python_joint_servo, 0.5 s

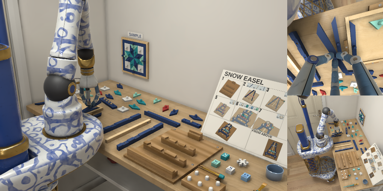R joints -19 18 19 134 -12 29 1, 321 191 89, 1 0 -100, 68 73 1, 8, tips 0 -11 146, 10 5 147, -11 6 146. Torso joints 533. Base. Camera -516 -963 696, 67 64 -37, 69 -72 0
arm.servo_j([-0.334, 0.306, 0.332, 2.343, -0.218, 0.507, 0.022])
arm.gripper.move(0.008)
arm.move_thumb(0.000, -0.011, 0.146)
arm.move_index(0.010, 0.005, 0.147)
arm.move_middle(-0.011, 0.006, 0.146)
torso.move(0.533)
base.move(0.000, 0.000, 0.000)

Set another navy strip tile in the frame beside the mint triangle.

arm.servo_j([-0.435, 0.373, 0.517, 2.238, -0.330, 0.590, -0.293])
arm.gripper.move(0.000)
arm.move_thumb(0.000, -0.005, 0.143)
arm.move_index(0.001, 0.001, 0.142)
arm.move_middle(-0.003, 0.002, 0.142)
